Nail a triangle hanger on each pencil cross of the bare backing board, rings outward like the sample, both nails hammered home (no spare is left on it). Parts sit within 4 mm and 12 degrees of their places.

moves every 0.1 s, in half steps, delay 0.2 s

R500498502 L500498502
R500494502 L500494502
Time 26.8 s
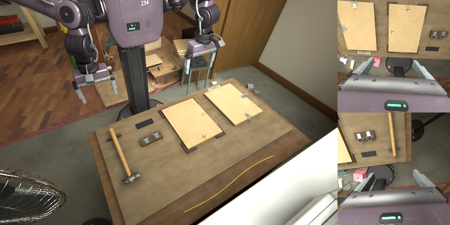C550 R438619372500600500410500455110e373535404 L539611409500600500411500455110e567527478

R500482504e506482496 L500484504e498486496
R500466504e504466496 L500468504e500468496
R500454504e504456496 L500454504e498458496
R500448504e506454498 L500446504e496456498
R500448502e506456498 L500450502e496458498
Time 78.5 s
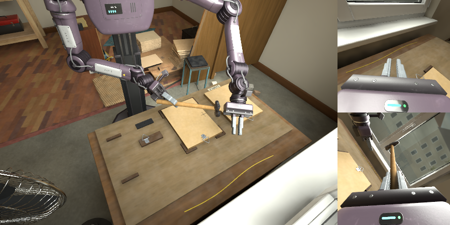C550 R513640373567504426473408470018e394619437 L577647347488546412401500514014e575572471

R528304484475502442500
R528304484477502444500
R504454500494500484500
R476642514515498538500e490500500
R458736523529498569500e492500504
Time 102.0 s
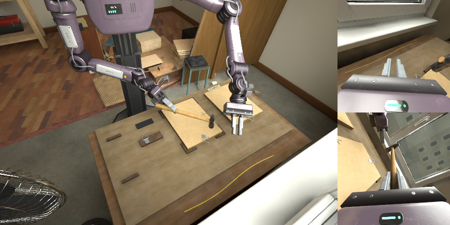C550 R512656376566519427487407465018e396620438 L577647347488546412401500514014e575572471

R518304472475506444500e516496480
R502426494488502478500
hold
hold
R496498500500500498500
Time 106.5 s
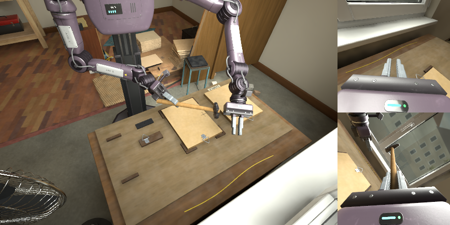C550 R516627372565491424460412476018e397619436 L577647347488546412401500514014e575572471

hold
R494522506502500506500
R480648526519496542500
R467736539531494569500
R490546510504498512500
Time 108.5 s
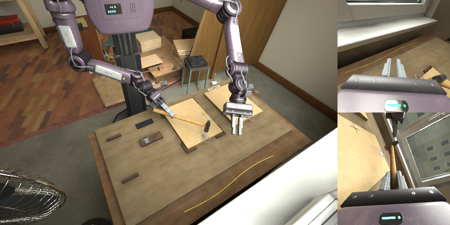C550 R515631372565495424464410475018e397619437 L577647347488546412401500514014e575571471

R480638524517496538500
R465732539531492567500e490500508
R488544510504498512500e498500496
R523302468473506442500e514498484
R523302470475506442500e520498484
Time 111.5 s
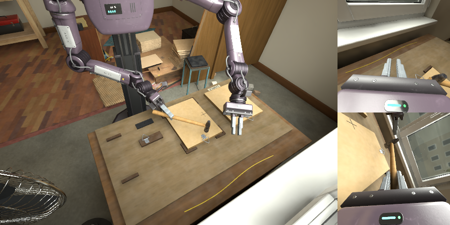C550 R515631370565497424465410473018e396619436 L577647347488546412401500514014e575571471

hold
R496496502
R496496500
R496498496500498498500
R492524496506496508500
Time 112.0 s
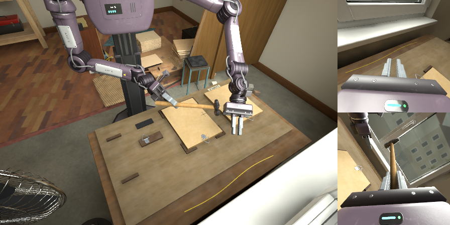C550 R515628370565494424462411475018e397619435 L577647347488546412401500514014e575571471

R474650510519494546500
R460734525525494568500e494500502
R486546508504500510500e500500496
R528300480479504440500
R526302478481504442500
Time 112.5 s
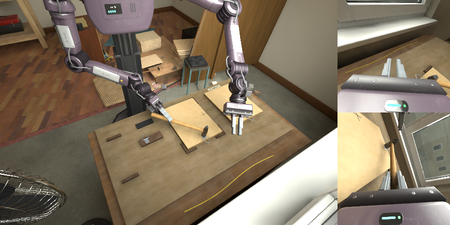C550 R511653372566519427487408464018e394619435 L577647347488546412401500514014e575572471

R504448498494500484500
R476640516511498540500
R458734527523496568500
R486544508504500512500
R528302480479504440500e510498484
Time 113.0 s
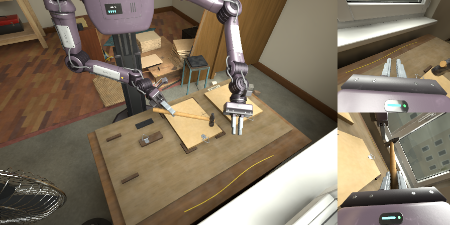C550 R510658372564523427491408463018e394619435 L577647347488546412401500514014e575572471

R528302478481504442500e514498482
R508424496492500476500
hold
hold
R474498494500504500500
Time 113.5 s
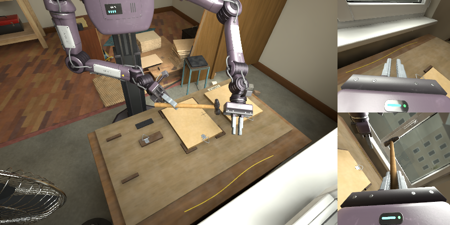C550 R515628369566496425463411472018e395619433 L577647347488546412401500514014e575572471

R450498485502510502500 L494496502500500500526
R418500473504518504500 L480496504506500498500
R391502464506524508500 L458494505512500496500
R377500460508526510500 L430492507522500496500
R377500458508526508500 L408492508528498496500
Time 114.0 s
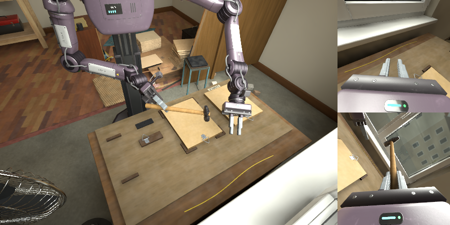C550 R495629362555504416466410473018e386618436 L571647348488552415401500514040e576570472

R377502458506526508500e448486503 L398492508532498495500
R377502458506526510500 L396496510534498495500
R377502458506528510500 L396498510534498497500
R377502458506528510500 L394500512534498497500e483508434
R377502460506526508500 L394502512534498497500e475510420
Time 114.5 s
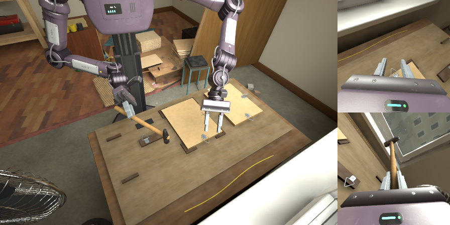C550 R464630351534515407469409474018e370614438 L546646350492573432401500512040e575569465

R383500462506524508500 L396504512534498497500e466514411
R408500472504520506500 L396506514534498497500
R438498481502514504500 L396506514534498495500
R470500493500508502500 L396510514534498497500
L396512514536498497500
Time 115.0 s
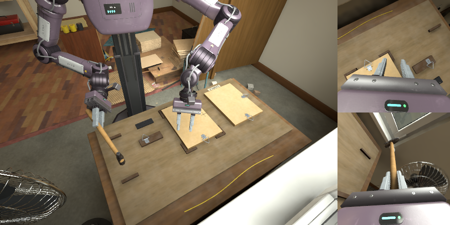C550 R437631342512523404471408474018e360609439 L514647353497592461400500510040e565573442

R500496502 L396516516536498497500e406494398
L396518516534498497500e402470402
L402518514532498497500e397458412
L412520514528498498500e397462428
L440530511520498498500e417476455
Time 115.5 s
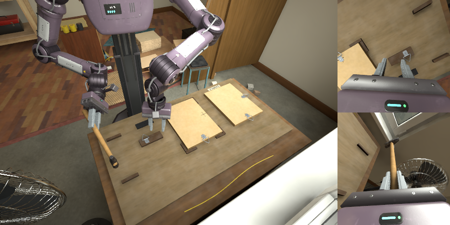C550 R436631342512523403471408474018e360609439 L489652356500599489400501508040e539569416

L468536507512500500500e440492475
L488532506e466500487
L498524504e486500496
hold
L500502502
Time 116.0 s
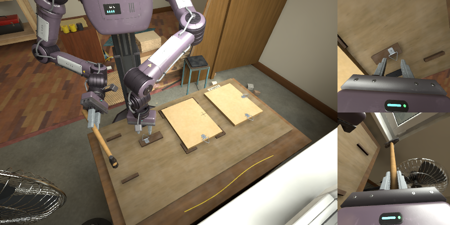C550 R436631342512523403471408474018e360609439 L480661358500600500400500507040e526566409

hold
R500498502498500500500
hold
L502498504
hold
hold
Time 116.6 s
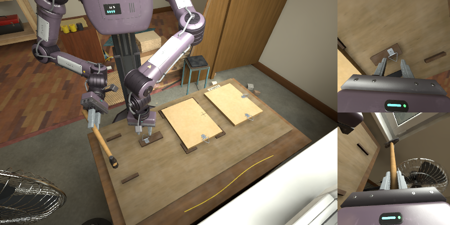C550 R436631342512523403471408474018e360609439 L480661357500600500400500507040e526566409

R502496504
R504496504 L502498504
hold
hold
hold
L502506502
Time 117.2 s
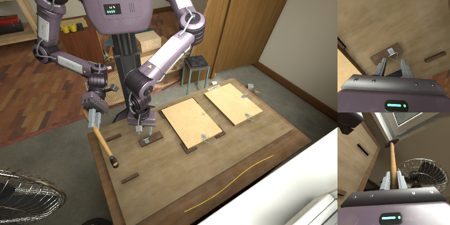C550 R436631342512523403471408474018e360610439 L480661358500600500400500507040e526566409

L502514500
L502522498500502500500
L504526498500504500500
L504524500
L502518502
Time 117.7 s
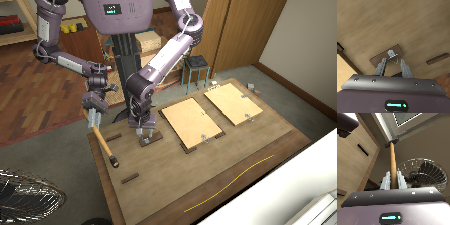C550 R436631342512523403471408474018e360610439 L480666357500600500400500509040e524568409

R502496504 L500512502
L500508502
L502506502
L502504504
hold
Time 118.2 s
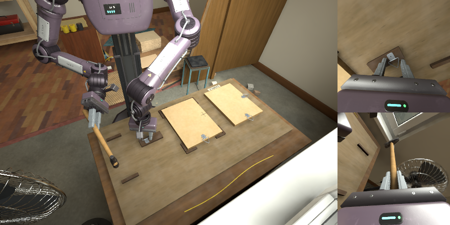C550 R436631342512523403471408474018e360610439 L480670357500600500400500509040e522570409

L502500504500500500486
hold
hold
hold
hold
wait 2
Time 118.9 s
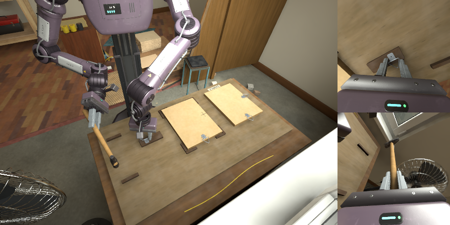C550 R436631342512523403471408474018e360610439 L480670357500600500400500509030e522570409

hold
L502492504
L504484504
L510472506500504500500
L520464512500512500500
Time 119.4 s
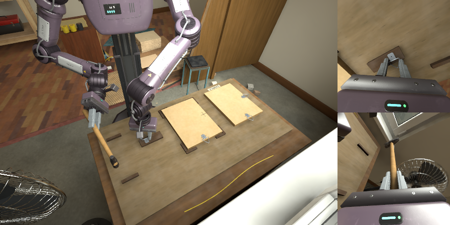C550 R437631342512523403471408474018e361610439 L481668357500600500400500509030e523570409

L546466525500526500500
L569474537500540500500
L587478543500550500500e584468529
L593480548500554500500e581468535
L591482550502554500500e577468543
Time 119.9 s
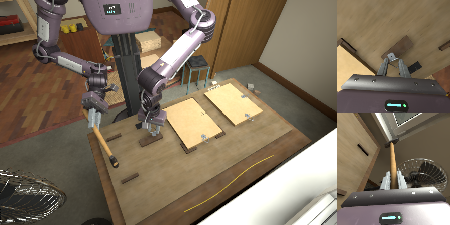C550 R437631342512523403471408474018e360610439 L498660365501600500409501542030e541563414

L591486550502554500500e571470547
L591488548500554500500e567468551
L593490548500554500500
L593490548500554500500
L593492548500554500500
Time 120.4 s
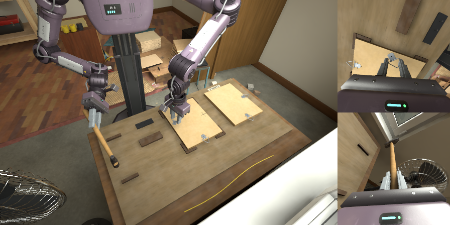C550 R437631342512523403471408474018e360610439 L523657378500600500443500582030e561554429

L591496548500556500500
L591498548502556500500
L591498548500554498500e531476557
L585500545500550498500
L565500535500540500500
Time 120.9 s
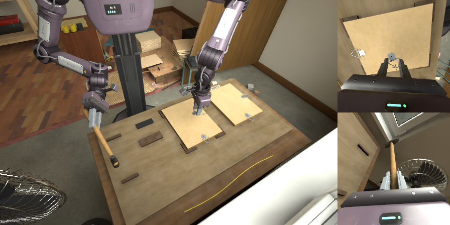C550 R437631342512523403472408474018e360610439 L546656389500600500486500599030e574548447

L544500525500528500500
L522498512500514498500
hold
hold
L498498500500500500500
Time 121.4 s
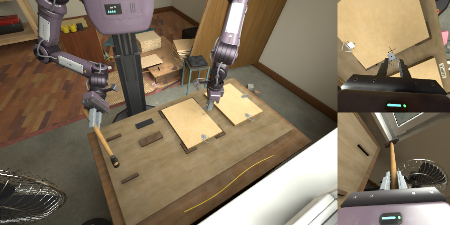C550 R437631342512523403472408474018e361610439 L557657395501600500508500600030e577547454

L498498502
L498500502
L498506502
L496516502500498500500
L496528502500496500500
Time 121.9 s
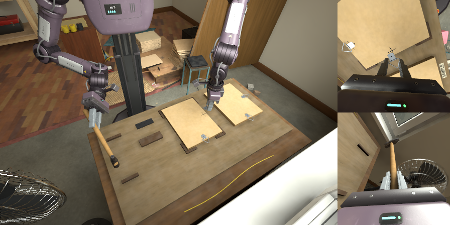C550 R437631342512523403472408474018e360610439 L557657395500600500508500600030e576547454

L496536502500494502500
L496534502
L496526500498496500500
L498518502
L498512502
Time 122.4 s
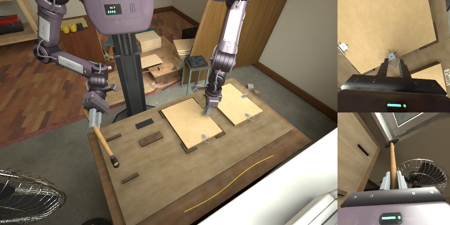C550 R437631342512523403472408474018e360610439 L557666395500600500504500600030e575551451

L498508502
L498504502500500500510
L498500502500500500508
hold
hold
hold
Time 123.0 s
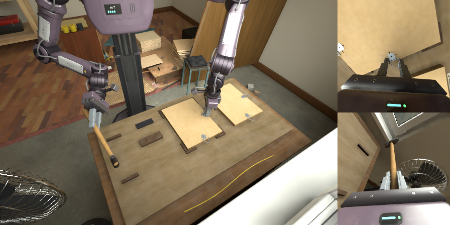C550 R437631342512523403472408474018e360610439 L557668395500600500503500600030e575552450

L498500500
hold
hold
L498492500
L496484500
L486474500500492502500
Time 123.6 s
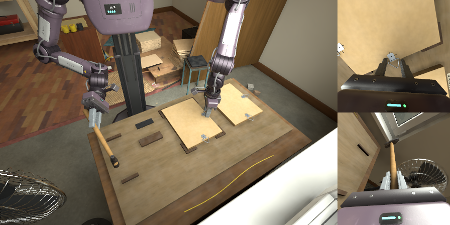C550 R437631342512523403472408474018e361610439 L557668395500600500503500600038e575552450

L470468497500482506475
L438472493498466510500e498494494
L410480486498448514500
L396484482496438518500
L392488482494436520500
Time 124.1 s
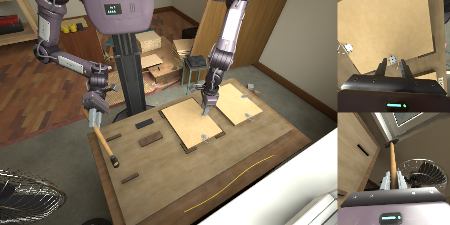C550 R437631342512523403472408475018e361610439 L547662393494600498484501599033e575551451

L392490480490436518500
L392490480488434516500e490524486
L392492478488434516500e488524480
L396496478486434514500e480534472
L398498478484434512500e473540464
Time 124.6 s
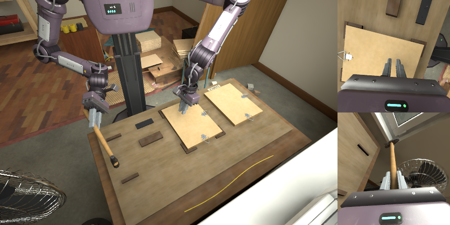C550 R437631342512523403472408474018e361610439 L515659387483597480425500566013e573558448

L398500478482434510500
L400502478482434506500
L402506480482436504500
L414510483482442502500
L430514487484452500500e415566455
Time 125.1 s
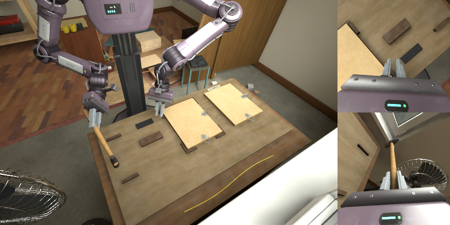C550 R437631342512523403472408474018e361610439 L490660381494591459401500516013e559573434

L456516493490470500500e438542473
L482516498494486500500
L498510502
hold
L502500502
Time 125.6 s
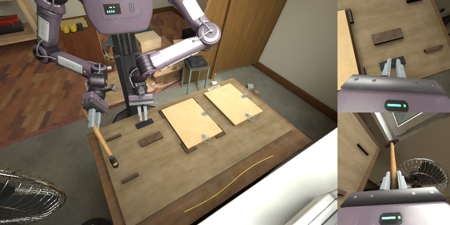C550 R436631342512523403471408474018e361610439 L476664378508587451401500485013e546583428

hold
hold
hold
L502500502
L502504502
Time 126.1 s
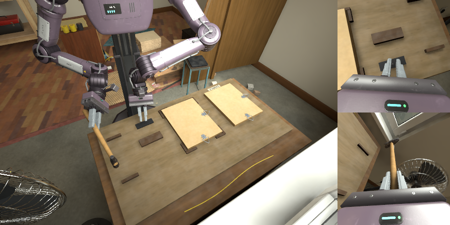C550 R437631342512523403471408474018e361610439 L476664378507587450401500485013e546583428

L502510502
L502512502
L500512502
L500510502500498500500
L500506502
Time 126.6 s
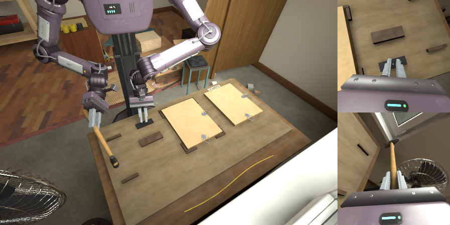C550 R437631342512523403471408474018e361610439 L477667378507587450401500485013e546583428

L500504502
hold
hold
L502498502500500500487
hold
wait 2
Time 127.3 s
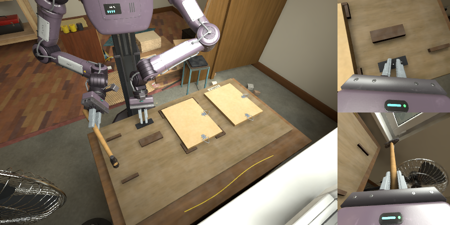C550 R437631342512523403471408474018e361610439 L477668378508587451401500484013e546583428

hold
hold
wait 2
L500496502
L500490502
L500476502
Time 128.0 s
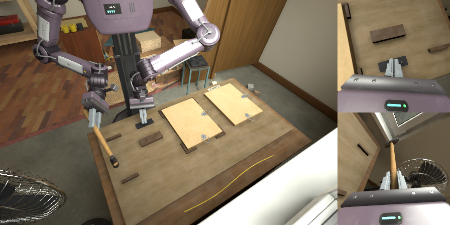C550 R437631342512523403471408474018e361610439 L477668378508587451401500484002e546583428

L506466504e508494502
L526462508506500502500e522486508
L548464513510502502500
L578474517512502502500
L600484522512500502500
